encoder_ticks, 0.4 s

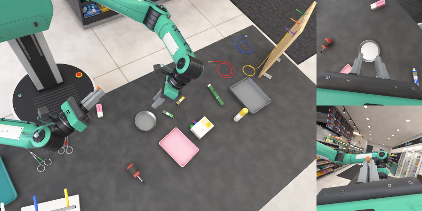R joints 56 7 -49 76 -35 52 -105, 616 161 292, -22 92 33, 91 7 41, 4. L joints 63 50 -44 77 96 -100 -110, 655 364 134, -5 -50 -87, -73 61 -31, 31. Torso joints 580. Camera 986 69 920, -35 33 -88, 49 86 13
2689,2124,1494,2908,1647,2641,855,4,2763,2615,1542,2921,3146,905,798,31,580

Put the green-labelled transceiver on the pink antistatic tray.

2689,2124,1494,2908,1647,2641,855,0,2805,2574,1402,2828,2954,877,601,31,580
